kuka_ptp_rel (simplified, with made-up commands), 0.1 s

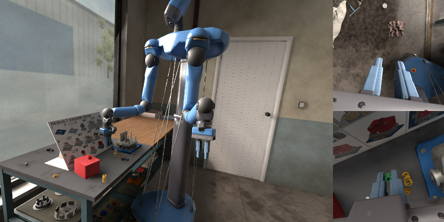R joints -1 0 89 0 -89 74, 438 -208 75, 0 0 -100, -95 -30 -1, 11. L joints 51 -8 125 -1 -107 144, 286 471 226, 10 14 -98, 26 -96 -11, 24. Torso joints 836. Base. Camera 868 830 527, -68 -72 -17, -73 67 8

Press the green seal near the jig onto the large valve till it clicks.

R: PTP_REL {A1 0.25, A2 -1.64, A3 5.60, A4 0.06, A5 -3.87, A6 -3.69}
R: GRIP(0.0)
